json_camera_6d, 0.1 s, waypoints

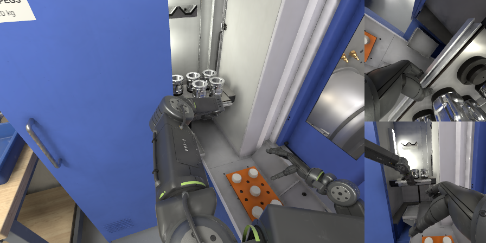R 323 155 661, -76 25 59, 6 -89 45, 81, tips 13 -10 103, 18 89 104, 3 90 105, -11 90 102, -24 88 86. L 99 -72 920, -10 -52 85, -3 -85 -53, 7, tips 13 -25 104, 18 -45 105, 7 -44 105, -10 -52 102, -23 -53 91. Base. Camera 1478, -2 -76 -64
{"right": {"position": [0.323, 0.155, 0.661], "rotation": [-0.642, -0.380, -0.666, 0.057, -0.890, 0.453], "gripper": 0.081, "thumb": [0.013, -0.010, 0.103], "index": [0.018, 0.089, 0.104], "middle": [0.003, 0.090, 0.105], "ring": [-0.011, 0.090, 0.102], "little": [-0.024, 0.088, 0.086]}, "left": {"position": [0.099, -0.072, 0.920], "rotation": [-0.994, 0.083, -0.072, -0.033, -0.848, -0.529], "gripper": 0.007, "thumb": [0.013, -0.025, 0.104], "index": [0.018, -0.045, 0.105], "middle": [0.007, -0.044, 0.105], "ring": [-0.010, -0.052, 0.102], "little": [-0.023, -0.053, 0.091]}, "base": [0.000, 0.000, 0.000]}

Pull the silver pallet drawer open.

{"right": {"position": [0.324, 0.155, 0.660], "rotation": [-0.648, -0.376, -0.662, 0.056, -0.891, 0.451], "gripper": 0.081, "thumb": [0.013, -0.010, 0.103], "index": [0.018, 0.089, 0.104], "middle": [0.003, 0.090, 0.105], "ring": [-0.011, 0.090, 0.102], "little": [-0.024, 0.088, 0.086]}, "left": {"position": [0.118, -0.034, 0.872], "rotation": [-0.994, 0.088, -0.061, -0.046, -0.861, -0.507], "gripper": 0.000, "thumb": [0.019, -0.066, 0.078], "index": [0.015, -0.019, 0.090], "middle": [0.004, -0.034, 0.098], "ring": [-0.010, -0.046, 0.099], "little": [-0.023, -0.051, 0.091]}, "base": [0.000, -0.001, -0.001]}
